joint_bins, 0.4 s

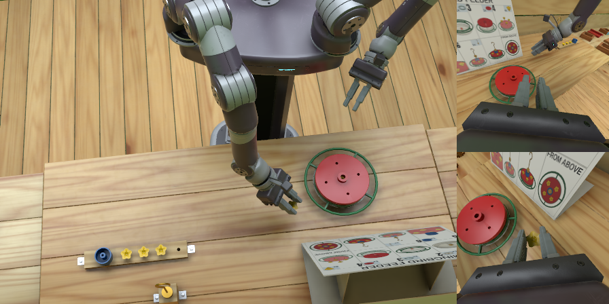R joints -29 60 47 66 133 38 8, 421 126 99, 24 64 -73, 94 -35 0, 28. L joints 117 50 42 115 50 43 -24, 154 266 227, 80 -40 -45, -46 -89 -1, 18. Torso joints 949. Base. Camera 945 13 1589, -41 -5 -91, -9 100 -2

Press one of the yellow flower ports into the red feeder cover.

85 146 110 108 131 111 149 0 128 128 128 128 128 128 128 49 128 128 128 128
